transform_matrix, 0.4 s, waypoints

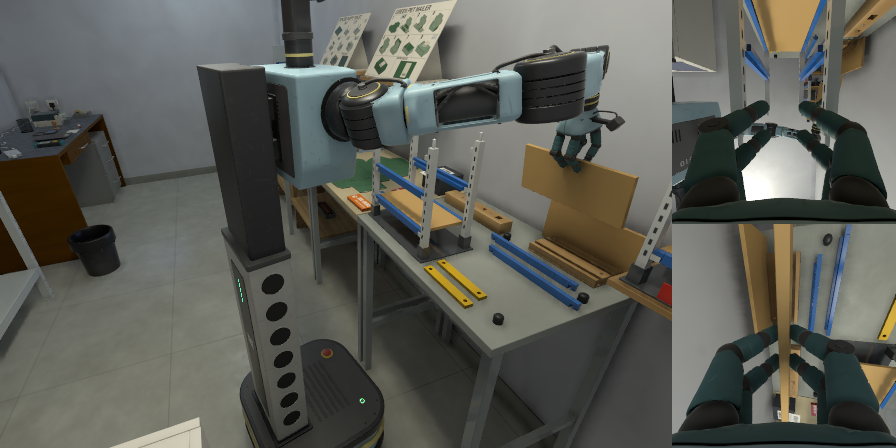R 580 -358 1066, 22 -4 -98, -96 18 -22, 3, tips 18 -8 130, 19 11 131, -19 11 131, -19 -8 130. L 449 177 1075, -17 -92 -34, 98 -18 0, 30, tips 18 23 131, 19 -23 131, -19 -23 131, -19 23 131. Base. Camera -312 -763 1350, 44 76 -47, 86 -52 -3
right matrix: -0.181 -0.959 0.218 0.580 -0.983 0.178 -0.037 -0.358 -0.003 -0.221 -0.975 1.066; gripper: 0.003; thumb: 0.018 -0.008 0.130; index: 0.019 0.011 0.131; middle: -0.019 0.011 0.131; ring: -0.019 -0.008 0.130
left matrix: 0.061 0.983 -0.171 0.449 0.336 -0.181 -0.924 0.177 -0.940 -0.001 -0.341 1.075; gripper: 0.030; thumb: 0.018 0.023 0.131; index: 0.019 -0.023 0.131; middle: -0.019 -0.023 0.131; ring: -0.019 0.023 0.131
base: 0.000 0.000 0.000

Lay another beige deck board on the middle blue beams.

right matrix: -0.182 -0.968 0.171 0.504 -0.983 0.180 -0.027 -0.311 -0.005 -0.174 -0.985 1.209; gripper: 0.001; thumb: 0.018 0.024 0.107; index: 0.019 -0.037 0.087; middle: -0.019 -0.035 0.087; ring: -0.019 0.035 0.089
left matrix: 0.062 0.984 -0.170 0.449 0.336 -0.181 -0.924 0.177 -0.940 0.000 -0.342 1.075; index: 0.019 -0.023 0.132
